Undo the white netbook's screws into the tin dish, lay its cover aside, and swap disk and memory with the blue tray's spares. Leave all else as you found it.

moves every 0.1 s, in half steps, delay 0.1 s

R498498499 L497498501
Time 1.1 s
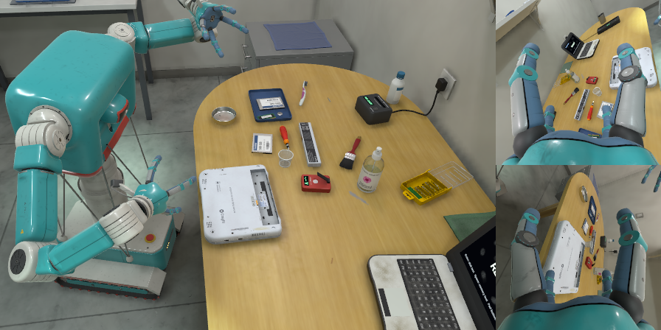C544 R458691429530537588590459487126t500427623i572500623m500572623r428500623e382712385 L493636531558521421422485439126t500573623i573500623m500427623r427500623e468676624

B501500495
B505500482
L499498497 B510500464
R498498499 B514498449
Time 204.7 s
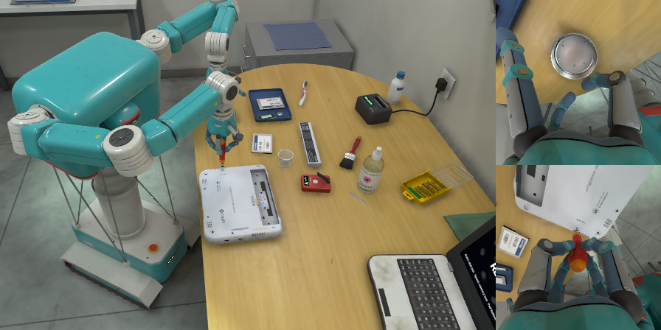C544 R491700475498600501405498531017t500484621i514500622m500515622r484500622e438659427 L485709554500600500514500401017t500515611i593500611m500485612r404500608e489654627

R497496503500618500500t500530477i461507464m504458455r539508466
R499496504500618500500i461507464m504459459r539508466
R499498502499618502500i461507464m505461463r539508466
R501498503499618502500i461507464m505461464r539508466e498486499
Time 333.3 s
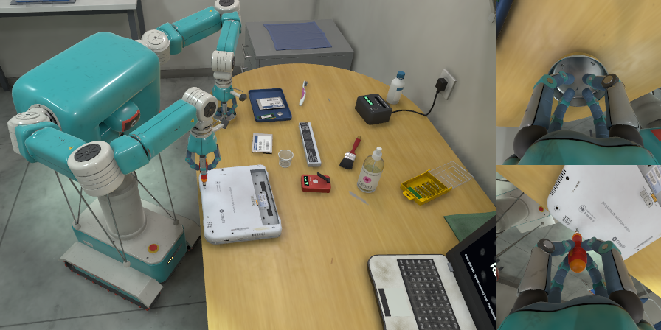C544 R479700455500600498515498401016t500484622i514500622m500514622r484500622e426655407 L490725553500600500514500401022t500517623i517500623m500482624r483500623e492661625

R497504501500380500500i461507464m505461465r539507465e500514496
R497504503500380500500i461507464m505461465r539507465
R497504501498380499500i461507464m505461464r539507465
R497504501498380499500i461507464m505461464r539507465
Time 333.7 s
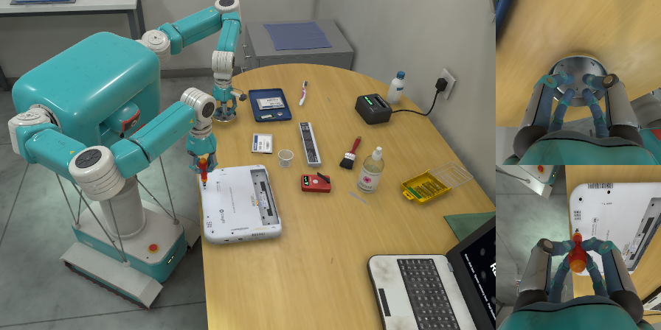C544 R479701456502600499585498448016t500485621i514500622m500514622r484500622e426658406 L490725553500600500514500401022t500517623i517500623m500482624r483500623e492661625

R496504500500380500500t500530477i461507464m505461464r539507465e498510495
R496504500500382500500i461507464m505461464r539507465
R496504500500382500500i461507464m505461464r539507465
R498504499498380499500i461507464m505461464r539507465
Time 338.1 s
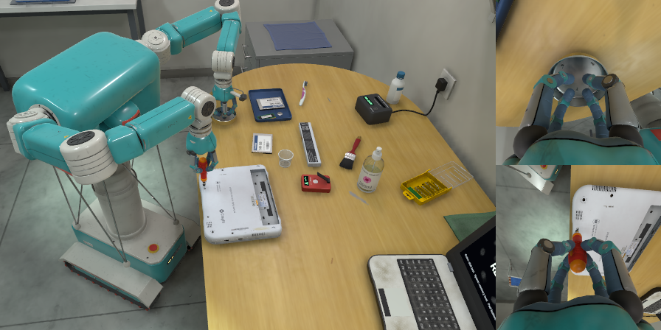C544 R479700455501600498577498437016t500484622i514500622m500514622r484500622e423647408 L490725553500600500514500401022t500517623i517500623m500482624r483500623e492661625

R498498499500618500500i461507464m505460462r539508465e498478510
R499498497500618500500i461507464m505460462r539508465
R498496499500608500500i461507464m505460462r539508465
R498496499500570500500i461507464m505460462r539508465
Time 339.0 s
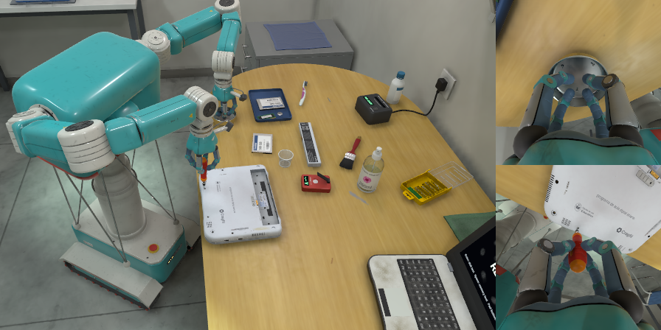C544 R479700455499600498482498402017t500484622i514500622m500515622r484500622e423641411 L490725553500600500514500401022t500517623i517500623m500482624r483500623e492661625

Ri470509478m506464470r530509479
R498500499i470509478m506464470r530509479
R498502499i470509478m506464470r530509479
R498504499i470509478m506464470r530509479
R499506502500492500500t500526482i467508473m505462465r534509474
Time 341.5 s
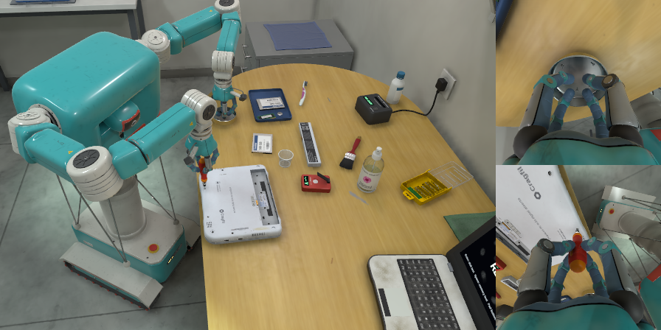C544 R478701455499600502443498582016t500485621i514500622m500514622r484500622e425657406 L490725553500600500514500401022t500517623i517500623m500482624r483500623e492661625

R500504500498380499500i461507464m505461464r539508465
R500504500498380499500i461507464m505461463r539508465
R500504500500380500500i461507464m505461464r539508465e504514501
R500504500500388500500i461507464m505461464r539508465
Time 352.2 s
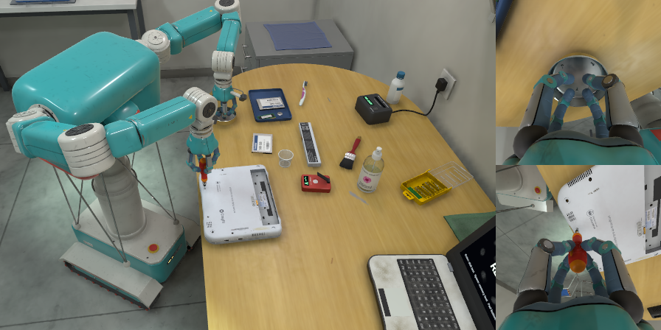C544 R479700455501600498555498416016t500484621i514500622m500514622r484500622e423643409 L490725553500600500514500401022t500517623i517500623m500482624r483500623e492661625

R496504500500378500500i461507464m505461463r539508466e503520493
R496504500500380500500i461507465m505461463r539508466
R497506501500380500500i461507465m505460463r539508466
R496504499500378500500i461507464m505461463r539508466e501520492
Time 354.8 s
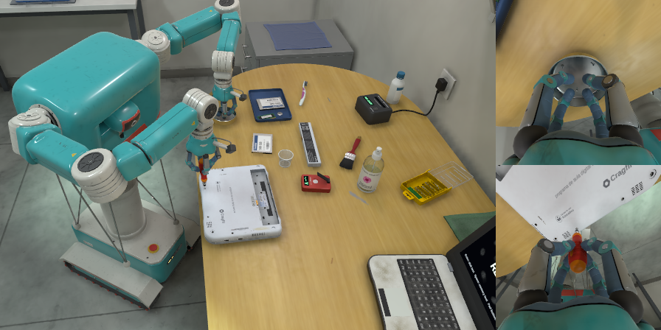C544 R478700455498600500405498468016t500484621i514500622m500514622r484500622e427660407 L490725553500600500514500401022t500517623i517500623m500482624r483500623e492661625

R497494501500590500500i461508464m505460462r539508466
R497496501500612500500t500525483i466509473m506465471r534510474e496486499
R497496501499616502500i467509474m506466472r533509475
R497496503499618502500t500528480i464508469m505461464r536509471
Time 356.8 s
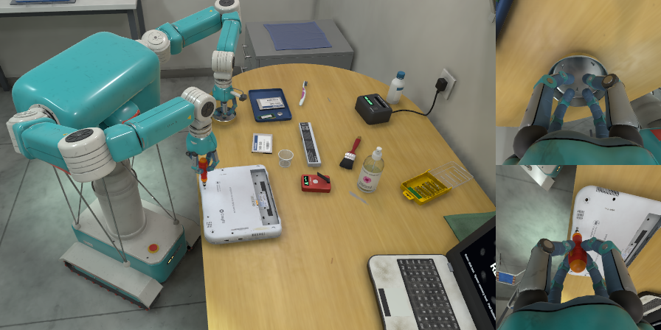C544 R479700455502600498584498446016t500484621i514500622m500514622r484500622e423645408 L490725553500600500514500401022t500517623i517500623m500482624r483500623e492661625

R498498499499618502500i461507464m505460462r539508466
R498498499499618502500i461507464m505460462r539508466
R500500500500608500500i461507464m505460462r539508466e500484511
R498504499500570500500i461507464m505460463r539508466
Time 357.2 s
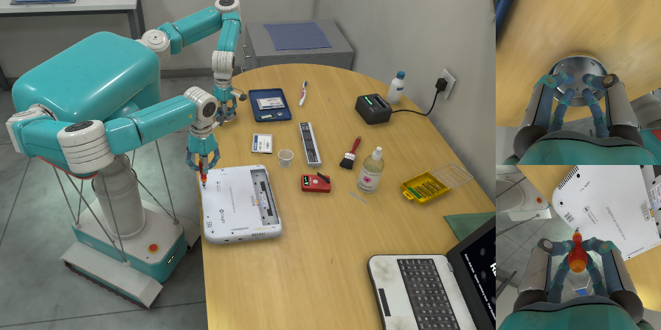C544 R479700455500600498513498401016t500484621i514500622m500514622r484500622e423641410 L490725553500600500514500401022t500517623i517500623m500482624r483500623e492660625

R497506501500518500500t500528480i463508468m505462467r537509470
R500506500500456500500t500528479i462508467m505462466r538509469
R499506502500408500500t500530477i461507464m505460461r539508466
R497506501500386500500i461507464m504460461r539508466e502520490
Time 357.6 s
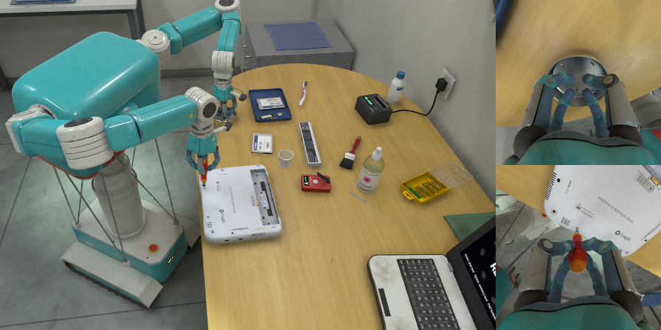C544 R479700455500600498496498400016t500484621i514500622m500514622r484500622e423640411 L490725553500600500514500401022t500517623i517500623m500482624r483500623e492661625

R497506501501380498500i461507464m505460463r539508466
R497506501501380498500i461507464m505461464r539508466
R497506501500378500500i461507464m505461463r539508466
R497506501500378500500t500529477i461508464m505460462r539508466e500520489
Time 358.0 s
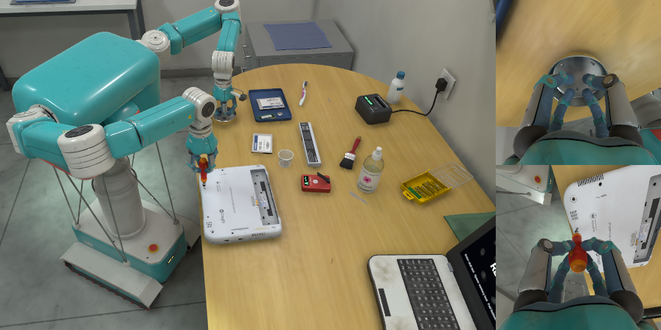C544 R479700455502600498572497430016t500484621i514500622m500514622r484500622e423644409 L490725553500600500514500401022t500517623i517500623m500482624r483500623e492661625

R497506501500378500500i461508464m505460462r539508466
R496504500500378500500i461508464m505461463r539508466
R496504500500380500500i461508464m505461463r539508466
R497504501501378498500i461508464m505461463r539508466e501522492
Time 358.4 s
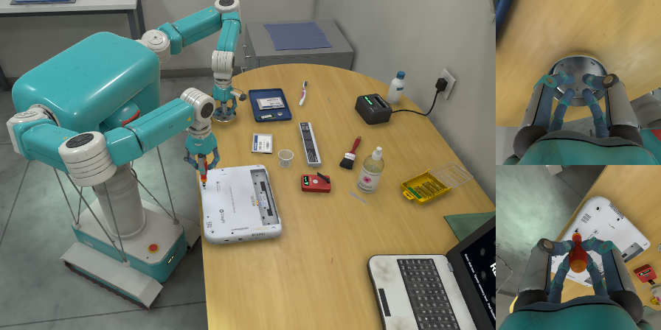C544 R478700455502600500599498510016t500485621i514500622m500514622r484500622e423648407 L490725553500600500514500401022t500517623i517500623m500482624r483500623e492661625

R498504499500378500500i461508464m505461463r539508466
R496504499500380500500t500529478i461508464m505460463r539508466
R496504499501378498500i461508464m505460463r539508466e500518494
R498504499501378498500i461508464m505461463r539508466
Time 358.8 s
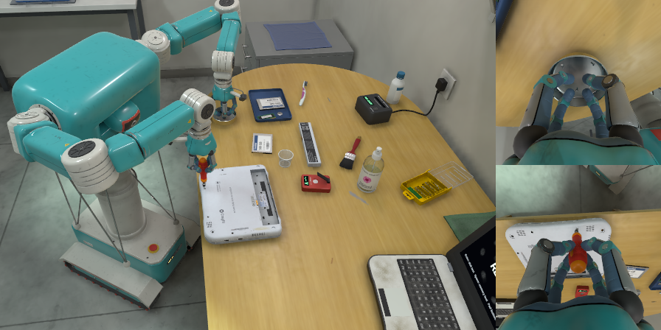C544 R478700455501600502557498582016t500485621i514500622m500514622r484500622e424652406 L490725553500600500514500401022t500517623i517500623m500482624r483500623e492661625

R499504497498380499500i461508464m505461463r539508466
R499504497498380499500i461508464m505460463r539508466
R499504497501380498500i461508464m505460463r539508466e504516500
R499504497501380498500i461508464m505461463r539508466
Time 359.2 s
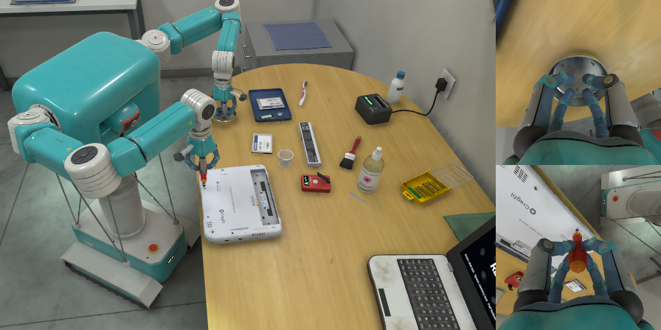C544 R478700455500600502473498596016t500485621i514500622m500514622r484500622e425655406 L490725553500600500514500401022t500517623i517500623m500482624r483500623e492661625

R500504500500378500500i461508464m505461463r539508466
R500504500500380500500i461508464m505461463r539508466
R501504498501380498500i461508464m505461463r539508466e506514502
R501504498501380498500i462508465m505461463r539508466
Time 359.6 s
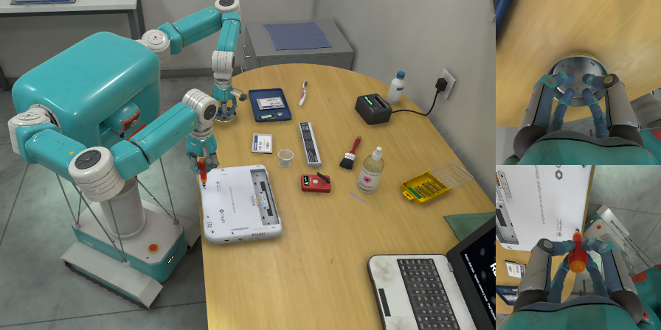C544 R478700455498600501409497541016t500485621i514500622m500514622r484500622e426658406 L490725553500600500514500401022t500517623i517500623m500482624r483500623e492660625

R500504500500386500500i461508465m505461464r539508466
R500504500500426500500i461508465m505461464r539508466
Ri461508465m505461464r539508466
Ri461508464m505461463r539508466
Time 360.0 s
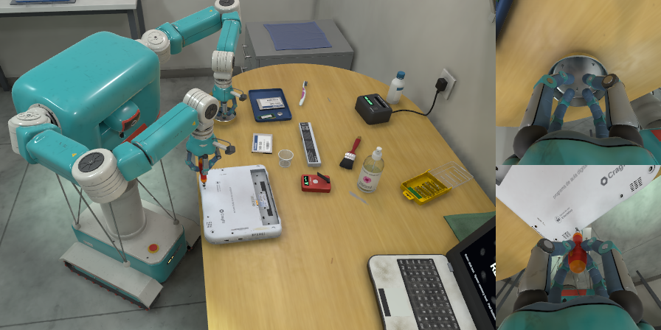C544 R478700455497600499405497470016t500485621i514500622m500514622r484500622e427660407 L490725553500600500514500401022t500517623i517500623m500482624r483500623e492660625

Ri461508465m505461463r539508466
R499504502500500500500i461508465m505461464r539508466
R498504499500516500500i461508465m505461464r539508466e495494496
R496502499500538500500i461508465m505461464r539508466
R496502499500560500500i461508465m505461463r539508466
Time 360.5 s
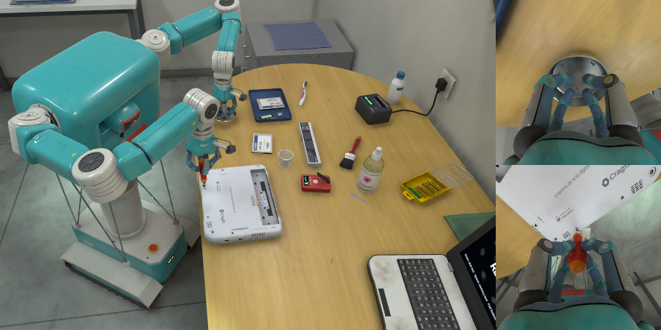C544 R478700455497600499404497473016t500485621i514500622m500514622r484500622e427659407 L490725553500600500514500401022t500517623i517500623m500482624r483500623e492660625

R496502499500576500500i461508465m505460463r539508466
R496500499500582500500i461508465m505461463r539508466
R497500501500584500500i461508464m505461463r539508466
R497500501500584500500i461508465m505460463r539508466e495492496
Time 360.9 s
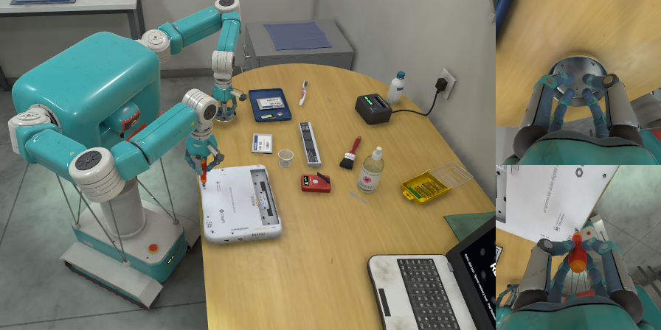C544 R478700454498600501403498524016t500485621i514500622m500514622r484500622e426658406 L490725553500600500514500401022t500517623i517500623m500482624r483500623e492660625

R497498501500586500500i461508465m505460463r539508466
R498498499500584500500i461508465m505461463r539508466
R499498502500586500500t500527480i463508468m505462467r537509470
R497496501500586500500t500523485i469509477m506468476r531510479e494488498
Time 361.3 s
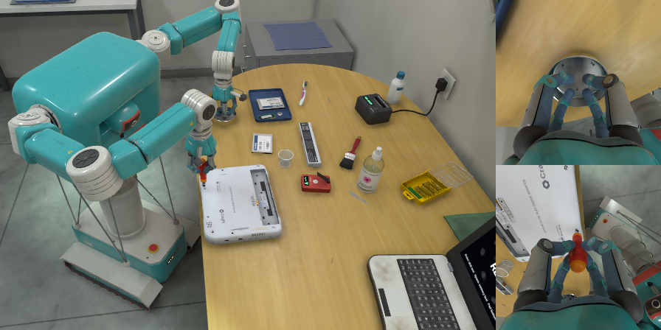C544 R478700455499600502435498576016t500485621i514500622m500514622r484500622e425657406 L490725553500600500514500401022t500517623i517500623m500482624r483500623e492661625

R497496501500586500500t500522486i470509478m506468475r530510480
R499494502500588500500i470509478m506465471r530510480
R499494502500592500500i470509478m506464469r530510479e496486500
R499494502500594500500t500524484i468508476m505463467r532509477
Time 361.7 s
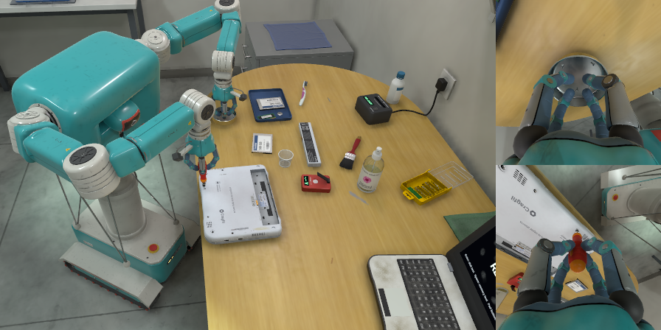C544 R478700455500600502494498600017t500484622i514500622m500514622r483500622e424654405 L490725553500600500514500401022t500517623i517500623m500482624r483500623e492660625

R499494502500586500500t500527481i465508471m505460462r535508472
R499494502500554500500t500529478i462507466m504459457r538508468
R499496502500522500500t500529479i463507468m505460462r538508469
Rt500524485i469508477m506467475r531509478
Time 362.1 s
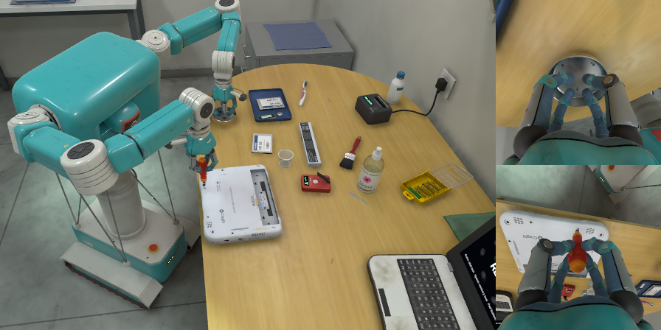C544 R478699455502600502549498587016t500484622i514500622m500514622r484500622e423652406 L490725553500600500514500401022t500517623i517500623m500482624r483500623e492661625

Rt500523485i470509478m506469476r530510479
R497498501500506500500i470509478m506465470r530510479
R499498502500544500500i470509478m506464469r530510479e497490501
R503498503500584500500i470509478m506464469r530510479
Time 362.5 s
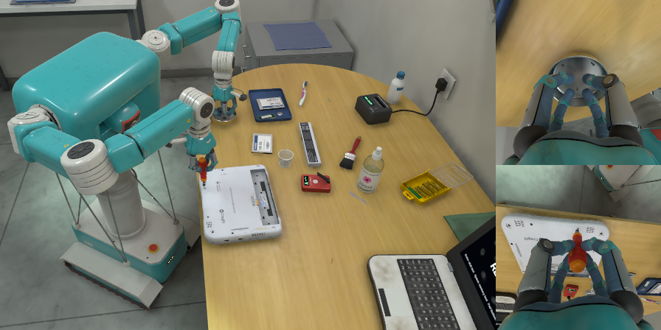C544 R478699455502600502553498585017t500484622i514500622m500514622r483500622e423652406 L490725553500600500514500401022t500517623i517500623m500482624r483500623e492661625

R502496505500604500500i470509478m506464469r530509479
R501498503502606501500t500526483i467508474m505462465r534509475e501482509
R500498500502608501500t500528480i464507469m504459460r537508470
R500496500500608500500t500530476i461507464m504458456r540507465
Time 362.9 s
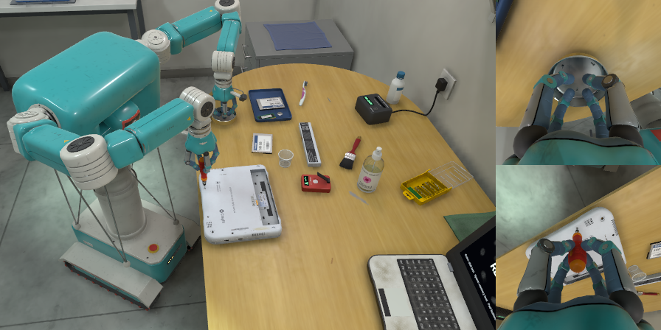C544 R479700456502600500595498532017t500484622i514500622m500514622r484500622e423648407 L490725553500600500514500401022t500517623i517500623m500482624r483500623e492661625

R500496500499608502500i461507464m504459459r540507465
R500498500499606502500i461507464m505461462r539507465e500480511
R500500500500608500500i461507465m505461464r539507466
R500496500500608500500t500530477i461507465m505460463r539507466
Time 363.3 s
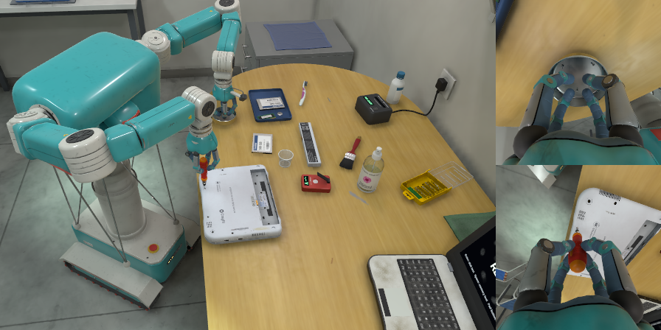C544 R479700455501600499589498454016t500484621i514500622m500514622r484500622e423645409 L490725553500600500514500401022t500517623i517500623m500482624r483500623e492661625

R498498499500608500500i461507464m505460461r539507465
R498498499500608500500i461507464m505460461r539507465e496478509
R498498499500608500500i461507464m505460462r539507465
R498496499500600500500i461507464m505460462r539507465
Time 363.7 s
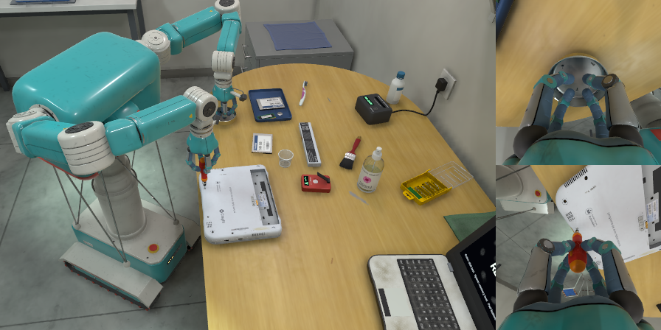C544 R479700455500600498529498404016t500484621i514500622m500514622r484500622e423641411 L490725553500600500514500401022t500517623i517500623m500482624r483500623e492661625

R498498499500562500500i461507464m505460462r539507465
R498496499500522500500i461507465m505460462r539507465
R497496501500504500500t500526482i466508473m506465470r535509473
Rt500522486i470509479m506469477r530510479
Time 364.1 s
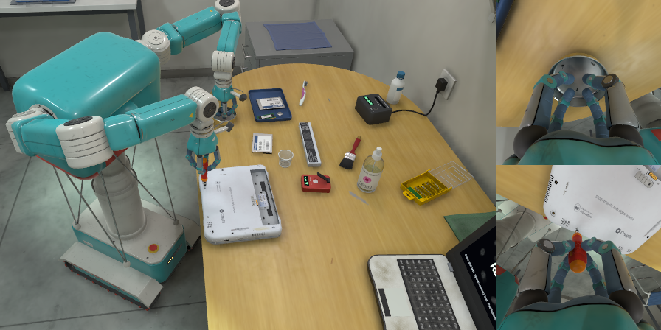C544 R479700454499600498482498402016t500484621i514500622m500514622r484500622e422639411 L490725553500600500514500401022t500517623i517500623m500482624r483500623e492661625

Ri470509479m506466473r530509479
Ri470509479m506464470r530509479
R497500501i470509478m506464470r530509479
R497502501i470509478m506464470r530509479
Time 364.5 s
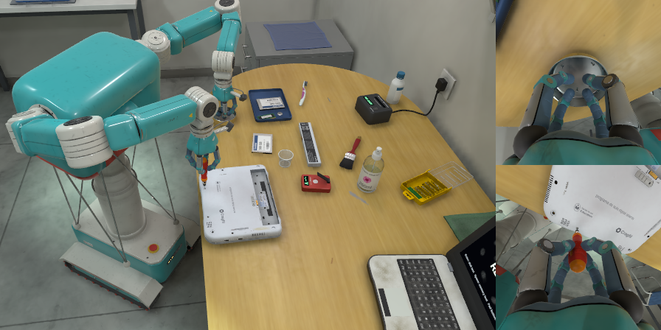C544 R479700455499600498481498402017t500484622i514500622m500514622r484500622e422639411 L490725553500600500514500401022t500517623i517500623m500482624r483500623e492661625

R498504499i470509478m506464470r530509479
R498506499500492500500t500524484i468508476m505463468r532509477
R500506500500452500500t500527481i465508471m505461462r535508472
R499506502500408500500t500529478i462507466m504459458r538508467e504514495
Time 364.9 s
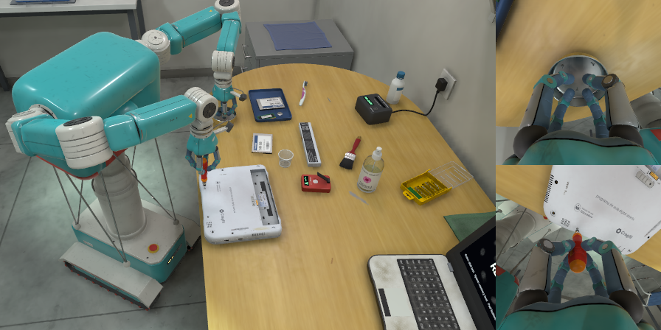C544 R479700455500600498484498401017t500484622i514500622m500514622r484500622e422639411 L490725553500600500514500401022t500517623i517500623m500482624r483500623e492661625

R499506502500386500500t500530476i461506464m504459458r540507465
R497506501498382499500i461507464m505461463r539507465
R498506499498380499500i461507464m505462465r539507465
R497506501500378500500i461507464m505462465r539507465e502522490
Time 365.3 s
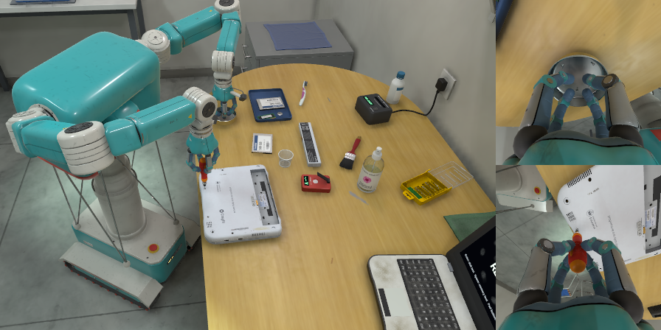C544 R479700455501600498555497416016t500484621i514500622m500514622r484500622e423642410 L490725553500600500514500401022t500517623i517500623m500482624r483500623e492661625

R496506500500380500500t500530477i461507464m505461464r539507465
R496504500500380500500i461507464m505461463r539507465
R498504499500380500500i461507464m505461464r539507465
R498506499500378500500i461507464m505461464r539507465e501520492
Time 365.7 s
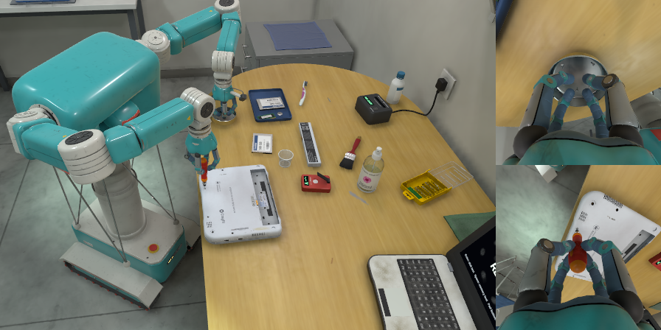C544 R479700455503600500599497488016t500485621i514500622m500514622r484500622e423647407 L490725553500600500514500401022t500517623i517500623m500482624r483500623e492661625

R496504500498380499500i461507464m505461464r539507465
R496504500498380499500i461507464m505461464r539507465
R498504499500380500500i461507464m505461464r539507465
R498504499500380500500i461507464m505461464r539507465e505520498
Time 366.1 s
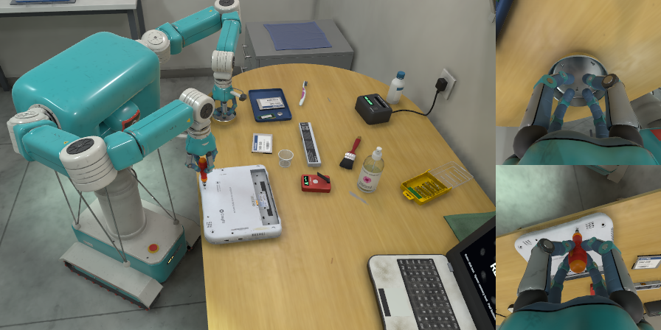C544 R478700456502600501573497569016t500485621i514500622m500514622r484500622e423651406 L490725553500600500514500401022t500517623i517500623m500482624r483500623e492661625

R496504499498380499500i461507464m505461464r539507465
R496504499498380499500i461507464m505461464r539507465
R499504497500378500500i461507464m505461464r539508465e504516500
R499504497500378500500i461507464m505461464r539508465
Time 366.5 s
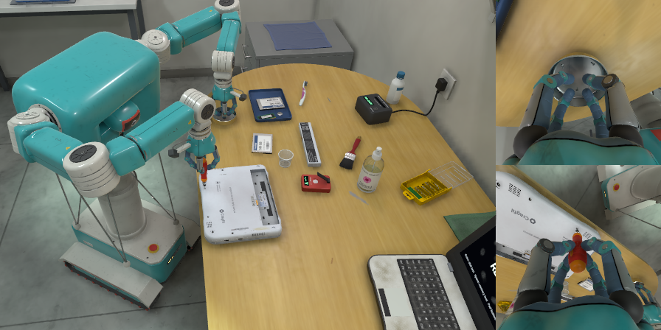C544 R478700455501600502495498600016t500485621i514500622m500514622r484500622e424654406 L490725553500600500514500401022t500517623i517500623m500482624r483500623e492660625

R499504497498380499500i461507464m505461464r539508465
R501504498498380499500i461507464m505461464r539508465
R500504500500380500500i461507464m505461464r539508465e504510501
R500504500500382500500i461507464m505461464r539508465
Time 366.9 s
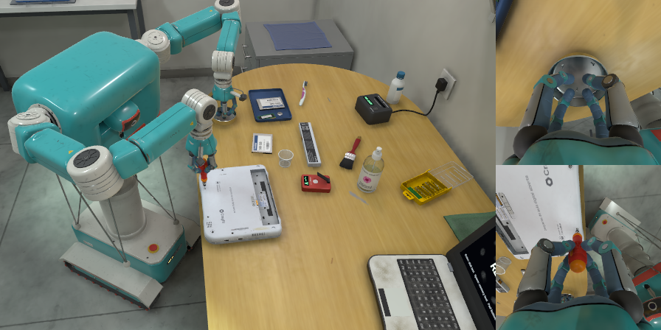C544 R478700455499600501419498559016t500485621i514500622m500514622r484500622e425657406 L490725553500600500514500401022t500517623i517500623m500482624r483500623e492660625

R501504498500380500500i461507464m505461464r539508465
R501504498500386500500i461507464m505461464r539508465
R498504499500428500500i461507464m505461464r539508465
R497504501i461507464m505461464r539508465
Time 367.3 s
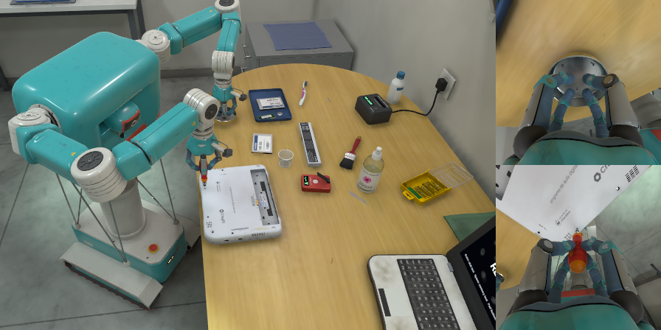C544 R478700455498600500402498478016t500485621i514500622m500514622r484500622e427659407 L490725553500600500514500401022t500517623i517500623m500482624r483500623e492661625

Ri461507464m505461464r539508465
Ri461507464m505461464r539508465
Ri461507464m505461464r539508465
R498500499i461507464m505461464r539508465
R498496499500506500500t500529478i461507464m505461464r539508465
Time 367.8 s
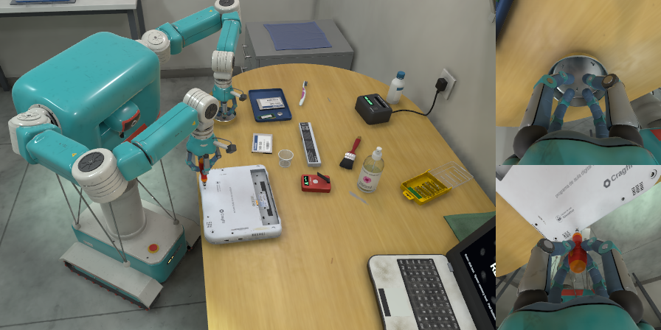C544 R478700455498600500405498467016t500485621i514500622m500514622r484500622e427660407 L490725553500600500514500401022t500517623i517500623m500482624r483500623e492661625

R498494499500546500500i461507464m505461463r539508465e498492499
R497494501500592500500i461507464m505461463r539508465
R497494503500614500500t500525483i466509472m506465471r535509473e496486499
R497496503499616502500i467509474m506466473r533509475
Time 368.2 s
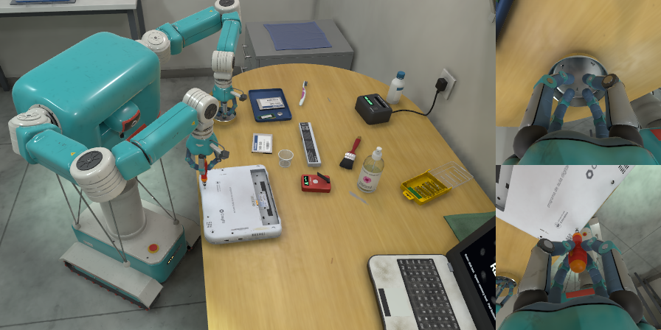C544 R478700455498600501401498512016t500484621i514500622m500514622r484500622e426659407 L490725553500600500514500401022t500517623i517500623m500482624r483500623e492661625

R497496501499616502500t500527481i464508469m505461465r537508470
R497498501500618500500t500530477i461507464m504458456r539508465e493484497
R497498501500618500500i461507464m504459458r539508465
R499496502500618500500i461507464m505461463r539508465
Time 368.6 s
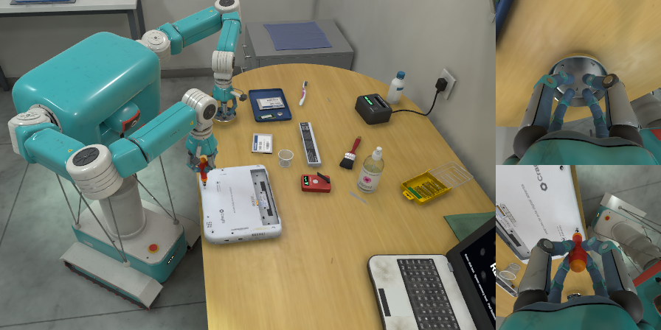C544 R478700455499600502445498583016t500484622i514500622m500514622r484500622e425656406 L490725553500600500514500401022t500517623i517500623m500482624r483500623e492661625

R499496502500618500500i461507464m505462465r539508465
R499496502499618502500i461507464m505461463r539508465e497482503
R499498504499618502500i461507464m505460462r539508465
R499496502500620500500i461507464m505460462r539508465
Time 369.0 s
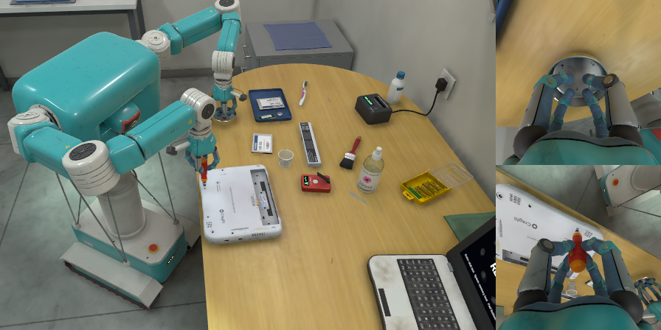C544 R478700455501600502528498596016t500484621i514500622m500514622r484500622e424653406 L490725553500600500514500401022t500517623i517500623m500482624r483500623e492661625

R499496502500618500500i461507464m505461463r539508465e493478502
R499496502500618500500i461507464m505461463r539508465
R501498503500618500500i461507464m505461463r539508465
R500498500500618500500i461507464m505460462r539508465
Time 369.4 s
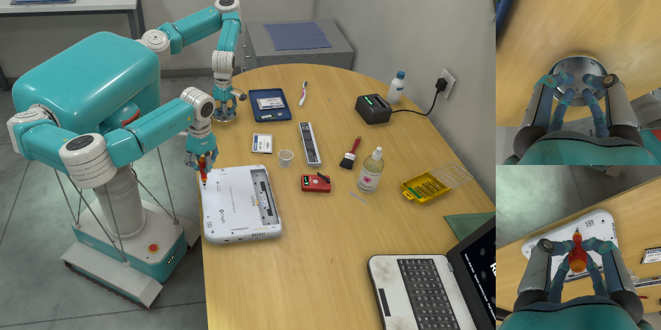C544 R478700455502600500592498539016t500484621i514500622m500514622r484500622e423648407 L490725553500600500514500401022t500517623i517500623m500482624r483500623e492660625

R500498500500616500500i461507464m505460462r539508465e497480507
R500496500500618500500i461507464m505461463r539508465
R500496500502618501500i461507464m505461463r539508465
R500496500500618500500i461507464m505461462r539508465e500480511
